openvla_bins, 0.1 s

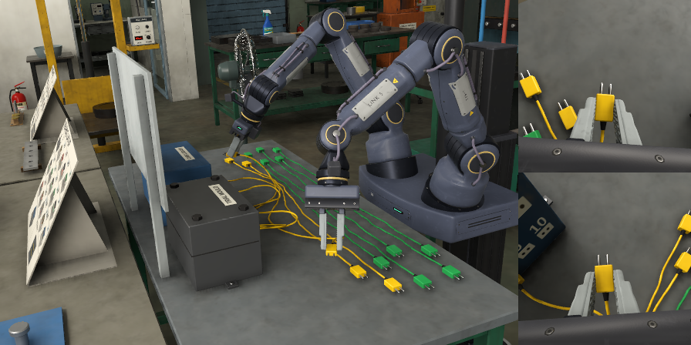R -79 -66 1658, -41 77 49, 39 -34 86, 21. L 149 148 1107, -4 99 -16, -98 0 19, 21. Camera 1456, -6 -94 -35

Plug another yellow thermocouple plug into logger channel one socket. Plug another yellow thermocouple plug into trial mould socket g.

129 128 112 128 118 124 0 120 123 136 130 143 134 0
